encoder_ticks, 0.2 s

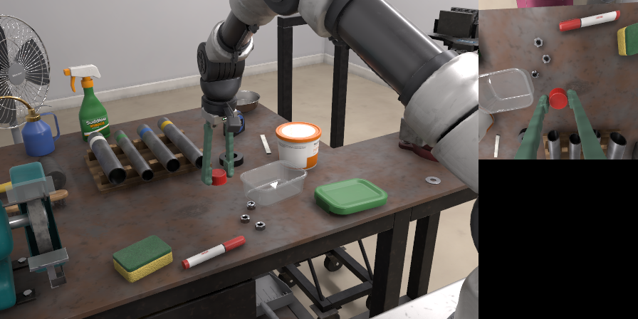R joints -12 54 -12 76 14 42 -12, 706 70 88, 14 2 -99, -15 99 0, 38. Torso joints 312. Camera -186 434 593, 81 -38 -44, -44 -90 -4
1907,2658,1917,2912,2207,2532,1910,38,312

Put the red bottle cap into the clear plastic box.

1963,2647,1929,2932,2206,2521,1862,34,312
